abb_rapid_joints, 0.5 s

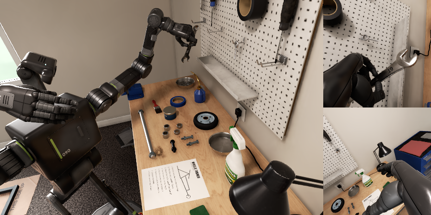R joints 123 43 -46 117 99 -88 115, 284 -51 563, 10 82 -56, 99 -12 1, 96, tips 15 -12 123, 21 106 124, 4 106 125, -13 107 122, -28 104 102. L joints 152 87 -88 88 66 -101 -25, 306 650 472, 15 52 -84, -99 3 -16, 6, tips 18 -32 107, 18 -61 109, 7 -44 66, -10 -42 59, -21 -41 53. Torso joints 324. Camera 795 -272 821, -52 65 -56, 83 55 -13
T_ROB_R: MoveAbsJ [122.9,43.3,-45.8,116.8,98.7,-87.7,115.3], vmax, fine, tool0;
T_ROB_R: g_MoveTo 96.0;
T_ROB_R: Set_thumb [14.9,-12.0,123.1];
T_ROB_R: Set_index [21.1,105.6,124.2];
T_ROB_R: Set_middle [3.9,106.3,125.3];
T_ROB_R: Set_ring [-12.5,106.7,121.6];
T_ROB_R: Set_little [-28.1,104.3,102.2];
T_ROB_L: MoveAbsJ [152.0,86.5,-88.0,87.8,66.1,-101.2,-25.2], vmax, fine, tool0;
T_ROB_L: g_MoveTo 6.0;
T_ROB_L: Set_thumb [18.2,-31.5,106.6];
T_ROB_L: Set_index [17.8,-60.9,108.8];
T_ROB_L: Set_middle [6.5,-44.2,66.3];
T_ROB_L: Set_ring [-9.9,-41.5,59.4];
T_ROB_L: Set_little [-21.1,-40.6,53.5];
Set_torso [323.7];

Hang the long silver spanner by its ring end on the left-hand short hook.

T_ROB_L: MoveAbsJ [151.5,85.9,-88.2,86.3,66.1,-100.3,-25.9], vmax, fine, tool0;
T_ROB_L: g_MoveTo 0.0;
T_ROB_L: Set_thumb [17.7,-33.8,104.7];
T_ROB_L: Set_index [18.9,-55.0,106.0];
T_ROB_L: Set_middle [6.6,-44.2,66.4];
T_ROB_L: Set_ring [-10.1,-41.8,59.4];
T_ROB_L: Set_little [-20.5,-40.6,53.4];
